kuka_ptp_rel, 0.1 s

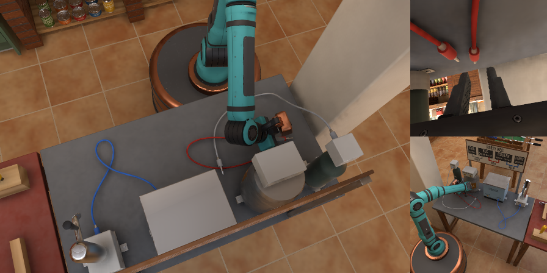R joints 33 0 120 49 80 -121, 578 -137 57, 26 72 -65, -94 35 0, 24. Camera 723 -667 1161, -25 26 -93, 59 80 7

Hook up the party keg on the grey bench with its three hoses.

PTP_REL {A1 -0.21, A2 -0.06, A3 0.81, A4 0.78, A5 -1.35, A6 0.22}
